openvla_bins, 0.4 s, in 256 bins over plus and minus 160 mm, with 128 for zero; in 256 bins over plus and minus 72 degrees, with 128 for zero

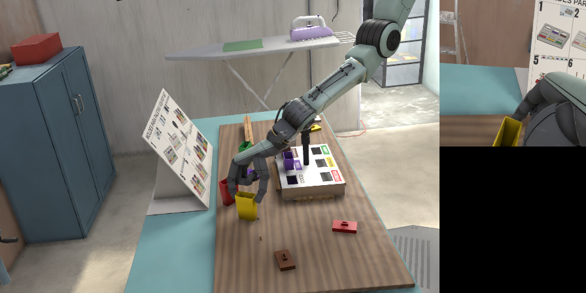R 74 134 1164, -7 99 9, -89 -10 45, 31, tips 19 22 148, 20 92 150, 8 52 89, -13 48 80. Base. Camera 724, -12 -89 -44

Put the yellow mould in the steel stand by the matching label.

128 130 128 128 128 128 32 129 136 126 130 119 126 128 128 125 128 128 125 128 128 128
